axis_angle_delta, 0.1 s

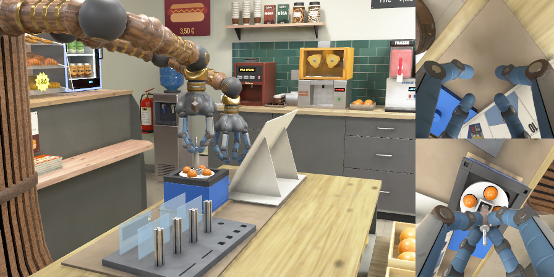R 646 -51 203, -1 -1 -100, -80 60 0, 17, tips 0 -18 176, 19 0 177, 0 19 176, -18 0 176. L 721 331 87, 0 0 -100, 27 96 -1, 54, tips 0 36 179, 37 0 179, 0 -37 179, -36 0 179. Base. Camera 890 -1460 493, -14 97 -18, 99 14 -1

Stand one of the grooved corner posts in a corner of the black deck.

right position: 0.0 0.1 0.0; rotation: 0.02 -0.01 1.00 23.0; gripper: 1.7; thumb: 0.0 0.0 0.0; index: 0.0 0.0 0.0; middle: 0.0 0.0 0.0; ring: 0.1 0.0 0.0
left position: 0.0 0.0 0.0; gripper: 5.4; thumb: 0.0 0.1 0.0; index: 0.1 0.0 -0.1; middle: 0.0 0.0 0.0; ring: 0.0 0.0 0.0
base: 0.0 0.0 0.0
